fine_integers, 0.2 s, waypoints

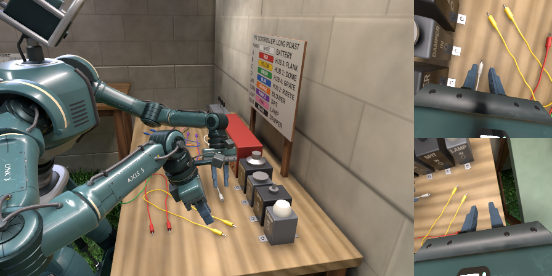R 447 -317 142, 41 1 -91, 1 -100 0, 26. L 539 -66 60, 0 -41 -91, -100 1 -1, 26. Base. Camera 350 -854 579, 16 90 -40, 99 -17 1
44706,-31668,14238,-30672,-133,-6573,2582,53888,-6632,6047,19788,-20031,4321,2566,0,0,0

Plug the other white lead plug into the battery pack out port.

44668,-31722,14221,-30667,-134,-6613,2582,54199,-6540,3293,19793,-20020,4322,2566,6,3,0
